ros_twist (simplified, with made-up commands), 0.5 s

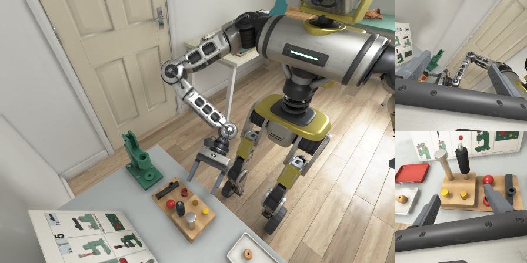R 438 -72 104, 85 19 -50, 22 -98 0, 83. L 359 226 529, 25 -97 -7, -88 -25 41, 110. Camera 684 157 700, -50 -50 -71, -70 71 -1

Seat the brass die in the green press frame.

right_twist: {linear: {x: 0.003, y: 0.001, z: -0.005}, angular: {x: 0.00, y: 0.00, z: 0.00}}
right_gripper: {position: 0.036}
left_twist: {linear: {x: 0.000, y: 0.000, z: 0.000}, angular: {x: 0.00, y: 0.00, z: 0.00}}
left_gripper: {position: 0.110}
